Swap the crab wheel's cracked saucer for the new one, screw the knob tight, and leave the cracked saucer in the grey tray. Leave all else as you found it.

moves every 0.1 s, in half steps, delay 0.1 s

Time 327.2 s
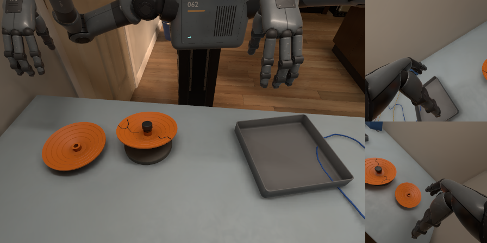C547 R410572372499600500508500400096t517487622i529606624m506607625r482607621e401591455 L540562345500600501492499600096t517513622i529394623m506393625r482393621e621540400

hold
B495500500
B482500500
B467500500
B458500500
B459500500
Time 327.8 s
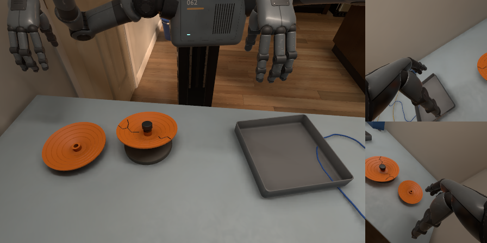C547 R409573384499600500508500400096t517487622i529606623m506607625r482607621e400591466 L539562357500600501492499600096t517513622i529394623m506393625r482393621e620540412

B469500500
B486500500
hold
hold
hold
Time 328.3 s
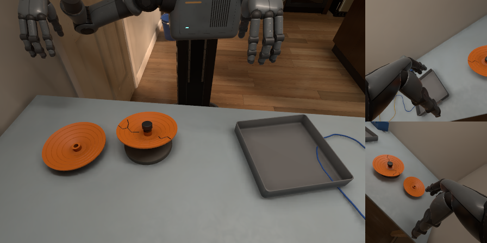C547 R408573391499600500508500400096t517487622i529606623m506607625r482607621e399591474 L539562364500600501492499600096t517513622i529394623m506393625r482393621e620540420

hold
hold
hold
hold
hold
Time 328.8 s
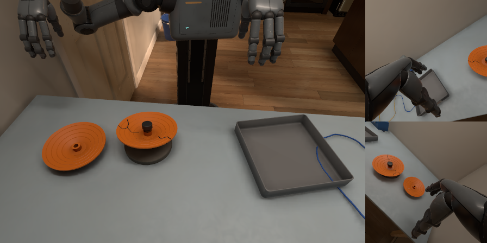C547 R408573391499600500508500400096t517487622i529606623m506607625r482607621e399591474 L538562365500600501492499600096t517513622i529394623m506393625r482393621e620540420

hold
hold
Rr500499500
Rr502480501
Rr504449488
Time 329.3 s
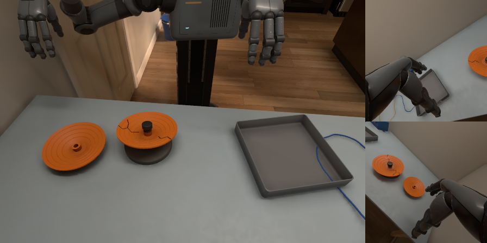C547 R408572392499600500508500400096t517487622i529606623m506607625r483601622e399591474 L538562365500600501492499600096t517513622i529394623m506393625r482393621e620540420

Rr505438458
Rr503459449
Rr500486462
hold
Rr500500495
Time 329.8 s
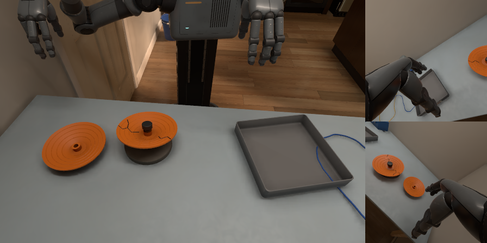C547 R408572392499600500508500400096t517487622i529606623m506607625r487540569e399591474 L538562365500600501492499600096t517513622i529394623m506393625r482393621e620540420

R502500498t500503501i500498501m500497500r500500498
R516504491t500508502i499492501m500492500e496490509
R533510483498498500500t500512502i499489501m500488500e494480517
R556516471496496501500t500510501i499488500m500488500e494480509
R575520459494496501500t500511500i499489500m500488500
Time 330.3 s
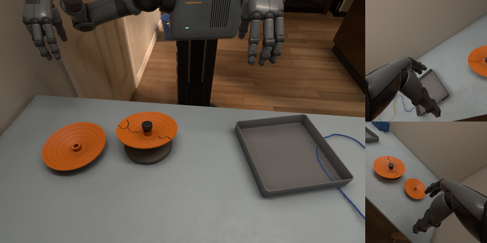C547 R415574388499600499510499400079t517498624i528594625m506595625r487540567e398588476 L538562365500600501492499600096t517513622i529394623m506393625r482393621e620540420

R587524452494496501500t500509500i499488500m500488500
R589526448492494500500t500510500i499488500m500488500
R593526449492494500500t500510500i499489500m500488500
R593524449492496500500t500509500i500495500m500495500
R593524449492496500500t500509500i500495500m500495500e489444465
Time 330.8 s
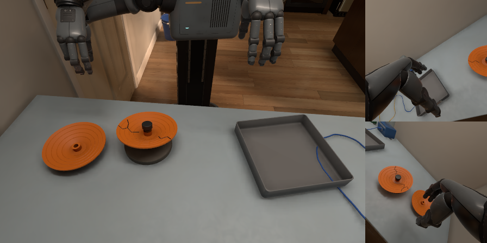C547 R439581374498600493514493401047t517513624i526577625m506578625r487540567e396580469 L538562365500600501492499600096t517513622i529394623m506393625r482393621e620540420

R594526447492494498500t500502499m500497499r500500499e492428461
R594526447492494498500t501516497i499488498m500488497r500500497e499418451
R591526450492494500500t500502500i500499500m500498500r500501500e508408444
R573524459492496500500t500512498i500495499m500495499r500500499e512414456
R552520467492498498500t499495501i500505501m500504502r500500501e513446462
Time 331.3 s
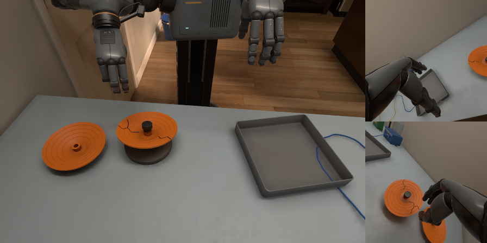C547 R463588360497599487519487403030t517524623i526570624m506571624r487540566e397556456 L539562365500600501492499600096t517513622i529394623m506393625r482393621e620540420

R543516471494498499500e509510451
R545522471494496499500m500504501r500500501
R546544467494494499500
R538556469494494501500
R523550480494496501500
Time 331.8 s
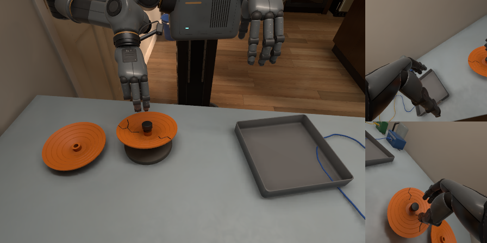C547 R474598352498598482522483404037t516520624i526574625m506574625r487540567e400568442 L538562365500600501492499600096t517513622i529394623m506393625r482393621e620540420

R508534492494498501500
R500518498
hold
hold
hold
hold
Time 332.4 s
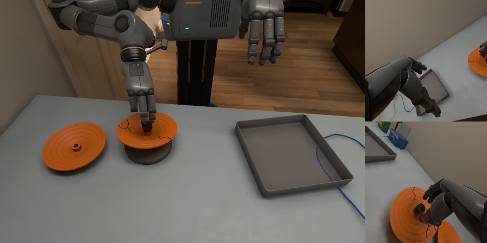C547 R475602350498598479523480405038t516520624i526574625m506574625r487540567e401572442 L539562365500600501492499600096t517513622i529394623m506393625r482393621e620540420

R495514493
R493530484502498500500
R495536485
R498530489500500500500
R501518496
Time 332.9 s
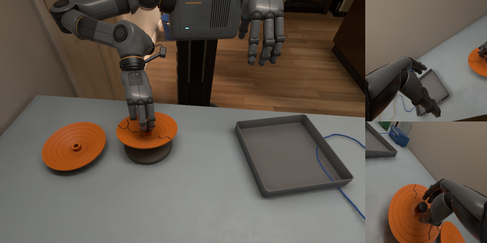C547 R474609348498598480524481405038t516520624i526574625m506574625r487540567e401576441 L538562365500600501492499600096t517513622i529394623m506393625r482393621e620540420

R500504500
hold
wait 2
Rt500507500i499494500m500494500
R502500502t500513500i499488500m500489500
Rt500512500i499487500m500488500
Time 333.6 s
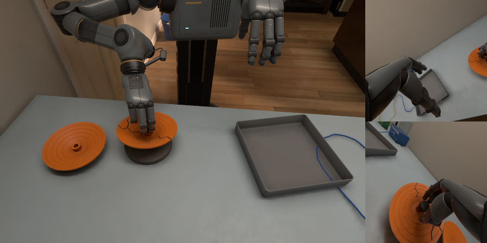C547 R474610348498598480524481405031t516523624i526571625m506571625r487540567e401576441 L538562365500600501492499600096t517513622i529394623m506393625r482393621e620540420

R500500502t501504499i500497499m500499499
Rt503520493i499490496m500493496r500500498
Rt505536483i499482492m500485492r500500497
Rt505539480i498478491m500482491r500500497
R500500500498500502500t504531487i499481494m500486494r500500497
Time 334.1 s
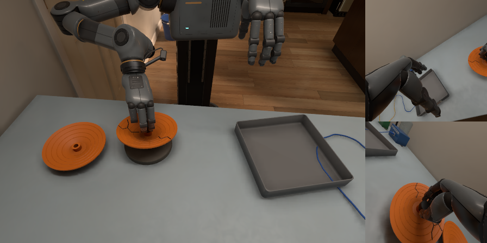C547 R474610348498598480524481405020t516531623i525568625m506566624r487540564e401576441 L538562365500600501492499600096t517513622i529394623m506393625r482393621e620540420

R500502498t504527489i499483495m500488495r500500497
R500506498500500500500r500500497
R498510498t505529487i499482494m500487494r500500497
R499512496t506534484i498480493m500485493
Rt506537481i498478492m500483492r500501497
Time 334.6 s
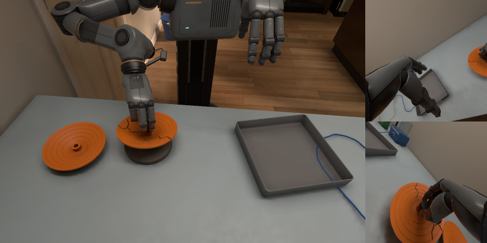C547 R474610348498598479524480405020t516530623i525567624m506566623r487540560e401577441 L538562365500600501492499600096t517513622i529394623m506393625r482393621e620540420

R498512498t507539480i498477491m500482492
hold
Rr500501499
hold
R498512498502492502500
R498512498503484505500
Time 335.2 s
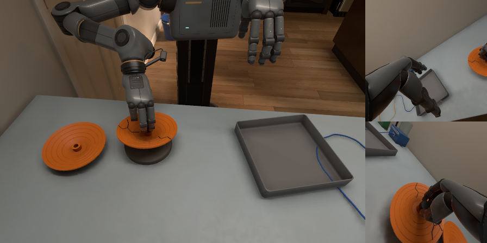C547 R474610348498598478526480406019t516531622i525567624m506566623r487542557e401576442 L538562365500600501492499600096t517513622i529394623m506393625r482393621e620540420

R498512498503480505500
R500512498503480505500
R500512498503480505500
R500512498502482502500
R500512498502488502500
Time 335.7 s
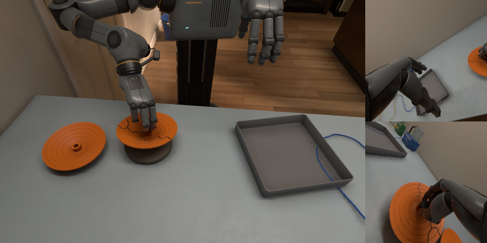C547 R474610348497598478542482411019t520531623i525568624m506564623r487542557e400572443 L538562365500600501492499600096t517513622i529394623m506393625r482393621e620540420

R502512498t502538480m500485493r500501500
hold
hold
R502512498502488502500
R502512498503476505500t500538480i498475491
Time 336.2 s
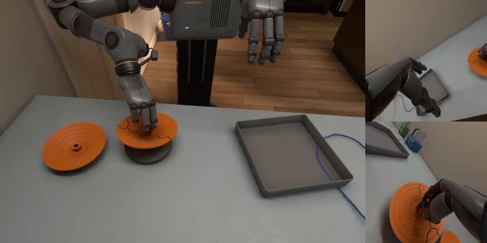C547 R474610348497598478546482413019t520531622i525568624m506564623r486543557e400571443 L538562365500600501492499600096t517513622i529394623m506393625r482393621e620540420

R502512498503468507500
R502514498503464507500
R500514498502454509500
R498514498503446513500
R498512498505434515500
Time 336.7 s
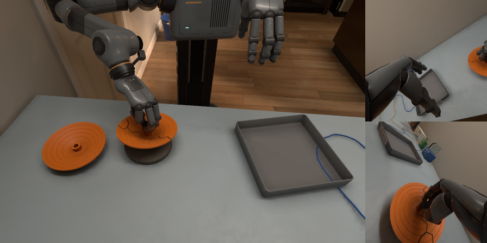C547 R474610348497598478576488436019t515531622i525567624m506566623r486543557e400566442 L539562365500600501492499600096t517513622i529394623m506393625r482393621e620540420

R497512495504422517500
R499510496503406521500
R498508498503394523500
R500506498505388524500t508538481i498478491m500482492
R500504498505390526500
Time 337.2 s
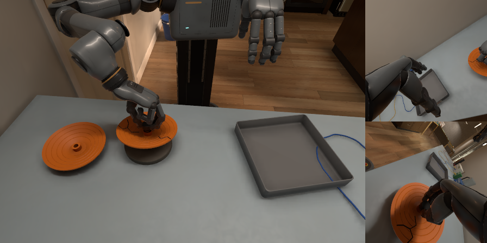C547 R474610348498598479598506517019t513531622i525566624m506566623r486543557e409572426 L539562365500600501492499600096t517513622i529394623m506393625r482393621e620540420

R500502500505388526500
R500502500505392526500
R500502502503412521500e555484447
R499502504503436515500e534470467
R499502504502464509500
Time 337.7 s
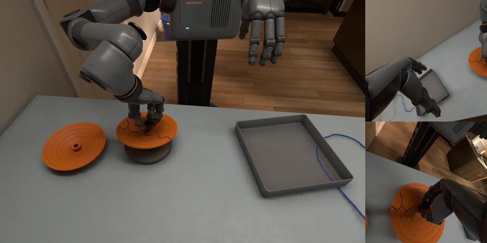C547 R474610347498598479550519585019t513530622i525566624m506566623r486543557e424570409 L539562365500600501492499600096t517513622i529394623m506393625r482393621e620540420

hold
Rt510539481i498478492
hold
Rt507530488i499483495m500486495
R500502502500500500500t502511497i500494498m500495498
R502500502500502500500t499500500i500501500m500501500
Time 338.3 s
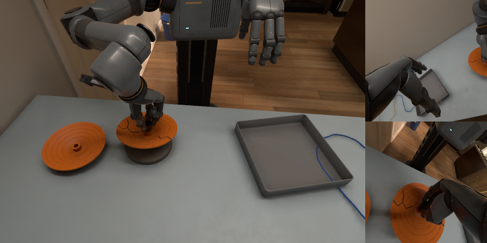C547 R474610347498598479545519587020t514530622i525566624m506566623r486543557e425569409 L539562365500600501492499600096t517513622i529394623m506393625r482393621e620540420

R502500502500506498500t500499500i500501500m500502500
R502500500498512498500t500499499i500502500m500502500
R502500500499528494500t500499499i500503500m500502500
R500500502498548489500t501495500i501506500m500506500r500499501
R498500502498576483500t503490501i501508501m500507501r500499505e449496546
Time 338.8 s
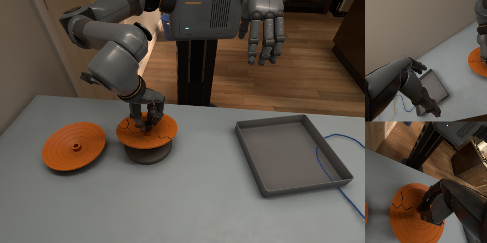C547 R475610347497598479559518579027t513526622i526570624m506569624r486543557e421570412 L538562365500600501492499600096t517513622i529394623m506393625r482393621e620540420

R500500502497598479500i501506500m500505501r500497507
R500500502497608475500t502496501i500502500r500498507
R500500502497608475500r500499505
R500500500497606477500t501501500
R500500500497600479500
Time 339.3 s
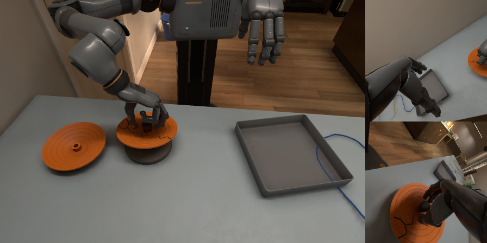C547 R474610347497598480600503500041t516518623i526576624m506575624r487540566e405566431 L538562365500600501492499600096t517513622i529394623m506393625r482393621e620540420

R500500500497594479500r500500501
R502500502496582481500
R503500503498578483500
R503500503498580483500
R504500501498582481500
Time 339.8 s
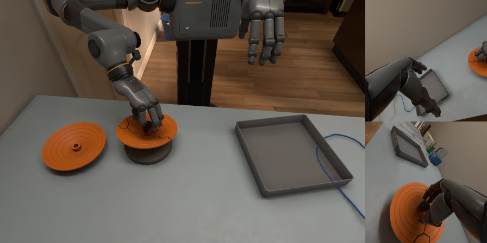C547 R474610347496598480567488427041t517518623i526576624m506575625r487540567e400562442 L538562365500600501492499600096t517513622i529394623m506393625r482393621e620540420

R504500499496588481500
R502498498497600479500
R502498498495608478500
R501498496497608479500
R501498496498598481500
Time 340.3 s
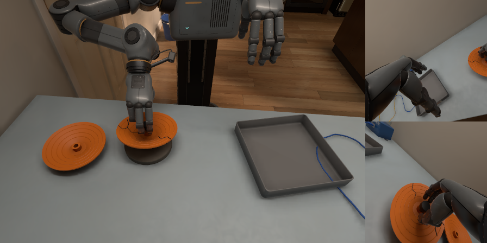C547 R475610348498598479482479404041t517518623i526576624m506575625r487540567e407581432 L538562365500600501492499600096t517513622i529394623m506393625r482393621e620540420

R502498498499574487500e554542440
R502500500499546494500
R500500502500520498500
hold
hold
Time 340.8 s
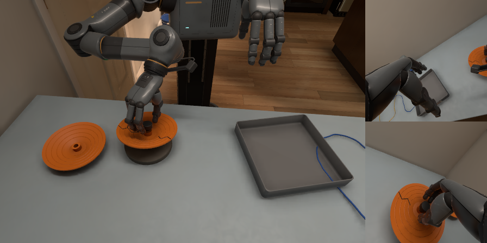C547 R475610348498598479438482424041t517518623i526576624m506575625r487540567e415587423 L539562365500600501492499600096t517513622i529394623m506393625r482393621e620540420

hold
R498500502t500505500i500496500m500495500
R495500503502496500500t500510500i499490500m500489500
R495500503502492502500t500511500i499489500m500488500
R498500502500490502500t500510500i499490500m500495500
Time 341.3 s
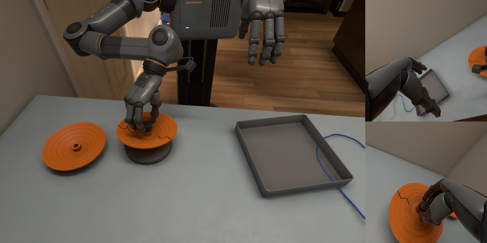C547 R474610348497598480440482422024t517526623i525568625m506566625r487540567e414586424 L538562365500600501492499600096t517513622i529394623m506393625r482393621e620540420

R500500500500484502500t500498500i500499500m500498500
R500500500501472506500t501504499i500497499m500498499r500500499
R498502500501440513500t501510497i500495498m500495498r500500497
R498502500502408519500t501515496i499492498m500494498
R500502500503392521500t501513496i500494498m500496498r500500497e445416572
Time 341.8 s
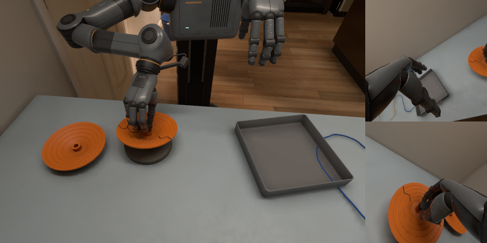C547 R474610348497598480482479404021t517527623i525567625m506563624r487540564e405579434 L539562365500600501492499600096t517513622i529394623m506393625r482393621e620540420

R500502500503392521500t501513496i499492498m500495498r500500497
R500502500504400519500r500500497
R500504500502408517500t500512497r500500497e492422519 Le500500500
R498504500503416515500r500500497e502428502
R496502499503422515500
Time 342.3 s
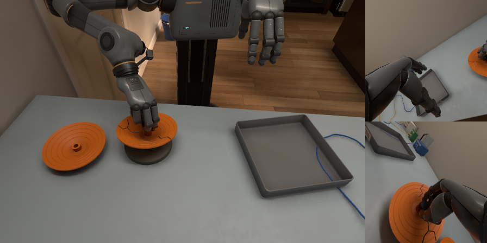C547 R474610347497598479567487427021t517528623i525568625m506564624r487540560e400558442 L538562365500600501492499600096t517513622i529394623m506393625r482393621e620540420

R498504500503426515500r500501498
R498504500502422517500
R500504500504412519500
R500504500506404520500r500501499
R500504500505396522500
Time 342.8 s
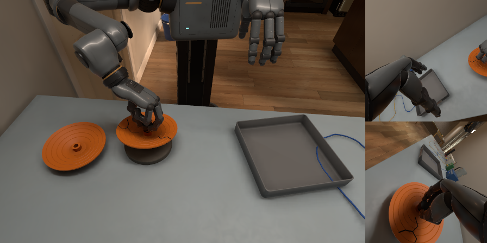C547 R474609347497598479600502495021t516528623i525568625m506564624r487541558e405562430 L539562365500600501492499600096t517513622i529394623m506393625r482393621e620540420

R500504502505390524500
R500504502505390526500e568516417
R500504502505394526500
R498502502503408521500
R498502502502428517500
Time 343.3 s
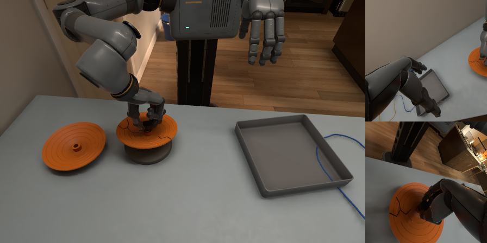C547 R475610347499598479559517579021t516528623i525567625m506564624r487542557e422566411 L539562365500600501492499600096t517513622i529394623m506393625r482393621e620540420

R498502502502462511500
R496502501
hold
hold
R498500502500504502500t502508498i500495499m500496499
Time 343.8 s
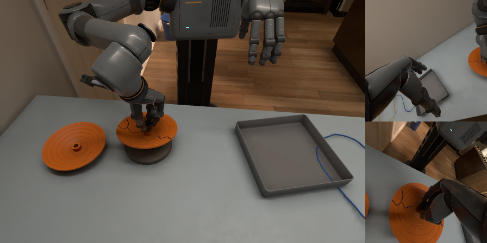C547 R475610347499598479544519588021t515528623i525567625m506564624r487542557e425566409 L539562365500600501492499600096t517513622i529394623m506393625r482393621e620540420

R498500502500508500500t501502500i500499500m500499500
R498500502501522496500t500499500i500501500m500501500
R498500502499540494500t500499500i500502500m500501500
R498500500499570487500t500499500i500502500m500502500e454496541
R496500499498596479500t500498500i500503500m500502500
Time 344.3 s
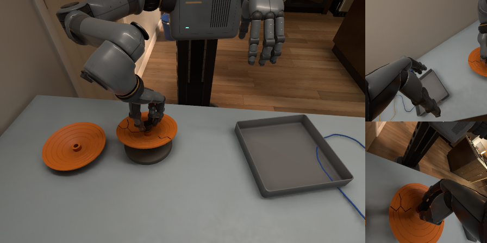C547 R475610347497598480570517570026t515525623i526569625m506566625r487542557e419566413 L539562365500600501492499600096t517513622i529394623m506393625r482393621e620540420

R496500499497608477500t501493500i501506500m500509500r500499502
R498498502497612477500m500510499r500499505e432476583
R500498502497610475500t501495500r500498506
R500498502497606477500m500502500r500499506
R500498502497596479500r500500505
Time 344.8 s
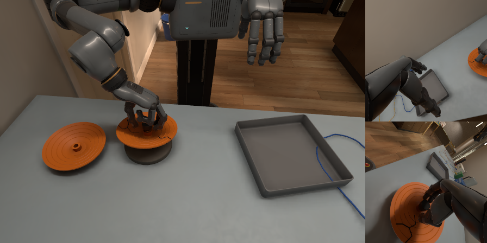C547 R474610347496598480598499478041t516519623i526575625m506577624r487540563e404560434 L538562365500600501492499600096t517513622i529394623m506393625r482393621e620540420

R500498502496584481500
R502500502498576481500
R503500503498576481500t501500500
R503500503498576483500
R503500503498582483500
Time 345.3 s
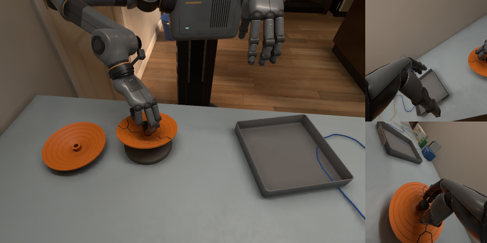C547 R474610347497598481556486418041t517518623i526575625m506576624r487541566e400557442 L538562365500600501492499600096t517513622i529394623m506393625r482393621e620540420

R504500501496592481500
R502498500497604479500
R500498498497610479500
R502498498496606481500
R502500500498590483500
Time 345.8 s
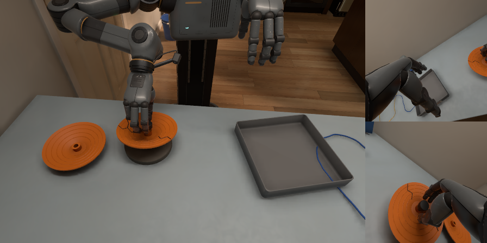C547 R474610348498598480465480409041t517518623i526575625m506576624r487541566e407575430 L538562365500600501492499600096t517513622i529394623m506393625r482393621e620540420

R502498500498566489500
R502498502499534496500
hold
R500500500502502500500
Re501494496
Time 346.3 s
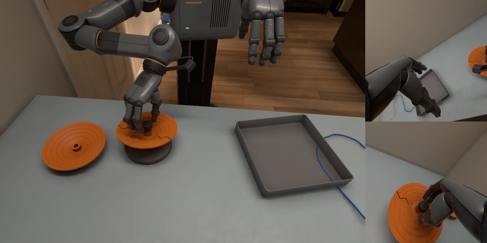C547 R474609348498598479438482424041t517518623i526575625m506576624r487541566e413581423 L538562365500600501492499600096t517513622i529394623m506393625r482393621e620540420

hold
hold
R500500500500498500500t500503500i500496500m500496500
R500500498500496500500t500509500i499490500m500491500
R500500498500492500500t500511500i499488500m500488500
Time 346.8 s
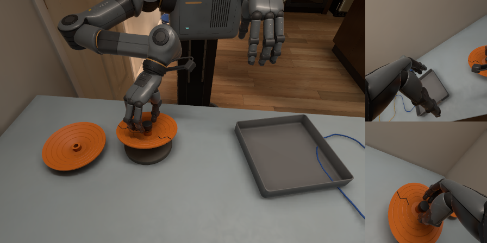C547 R474610348498598480439483423033t517521623i526571625m506572625r487541566e413580423 L538562365500600501492499600096t517513622i529394623m506393625r482393621e620540420

R500500500500490502500t500510500i499494500m500489500
R498500502499484504500t500497500i500499499m500495500
R498502500501470506500t500502500i500495499m500500499
R500502500502440511500t500508498i499492498m500498498r500500498
R500502500502408517500t501516496i499490498m500496498r500500497e447436572
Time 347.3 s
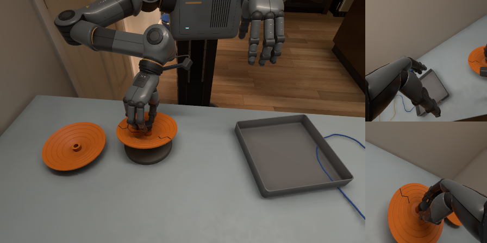C547 R474610347498598480463480409023t517525624i525565625m506564624r487541566e407576429 L539562365500600501492499600096t517513622i529394623m506393625r482393621e620540420

R500502502503394521500t501517495m500495498
R500502502502392521500i499490497m500494498r500500497
R500502500502402519500t501515496i499488497r500500497e483428541
R498502500502416517500r500500497e498430516
R498502500501424515500r500500497
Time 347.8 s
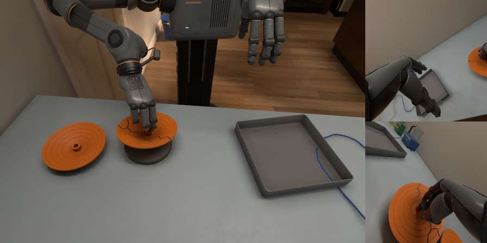C547 R474610347497598480553484416021t517527623i525566625m506564624r487541561e400557442 L538562365500600501492499600096t517513622i529394623m506393625r482393621e620540420

R496502499501428513500
R496504499503428515500r500501497
R497504497502426517500
R498504498502418519500e518514455
R498502500504410519500r500501499
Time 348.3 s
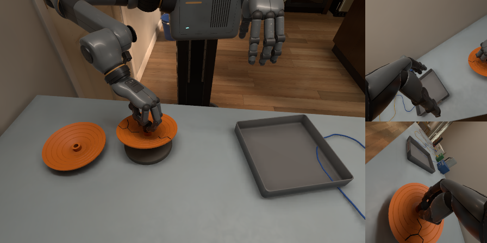C547 R475609347497598478595496470021t517527623i525566625m506563624r487542557e403555435 L539562365500600501492499600096t517513622i529394623m506393625r482393621e620540420

R498504500503402521500
R500504500503396523500
R500502500505392526500e562522415 Le502500500
R498502500505390526500
R498502500505400524500
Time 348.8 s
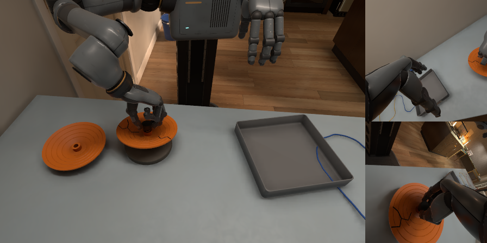C547 R475609347499598479578514561021t517527623i525566625m506564624r486542557e417562416 L539562365500600501492499600096t517513622i529394623m506393625r482393621e620540420

R498502500503416521500
R498502500501446515500
R498502500501478506500
hold
hold
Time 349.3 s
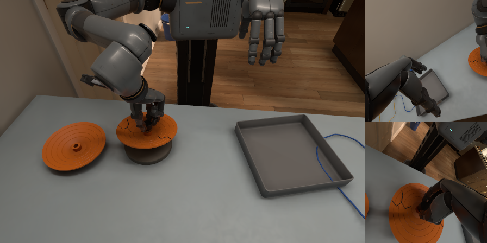C547 R475610347499598479544519588021t516527623i525566625m506564624r486542557e424563409 L538562365500600501492499600096t517513622i529394623m506393625r482393621e620540420

R498500502500502500500t502513497i499489497m500495498
R498498502500508500500t501506499i500495499m500498499
R498498502499522496500t500500499i500501500m500501500e483492511
R498500502498538491500t500499500
R498500500499568485500t501499500i500502500m500501500
R498500500498596479500t501498500i500502500m500502500
